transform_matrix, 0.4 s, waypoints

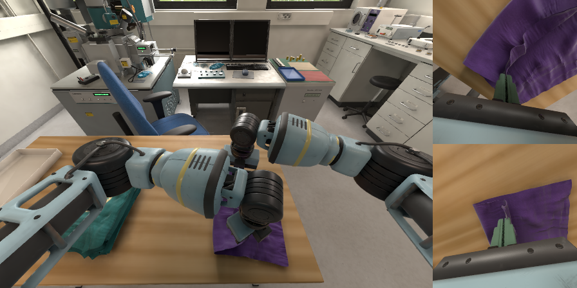R 514 -74 46, 1 1 -100, -20 -98 -2, 2. L 325 -81 49, 0 1 -100, 51 -86 0, 2. Base. Head 0 45. Camera 194 0 517, 71 0 -70, 0 -100 0
right matrix: 0.980 -0.201 0.007 0.514 -0.201 -0.980 0.015 -0.074 0.004 -0.016 -1.000 0.046; gripper: 0.002
left matrix: 0.858 0.513 0.004 0.325 0.513 -0.858 0.007 -0.081 0.007 -0.004 -1.000 0.049; gripper: 0.002
base: 0.000 0.000 0.000
head: 0.001 0.782

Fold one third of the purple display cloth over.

right matrix: 0.989 -0.147 0.006 0.516 -0.148 -0.989 0.008 -0.059 0.004 -0.009 -1.000 0.071; gripper: 0.000
left matrix: 0.921 0.389 0.006 0.312 0.389 -0.921 0.005 -0.060 0.007 -0.002 -1.000 0.072; gripper: 0.000
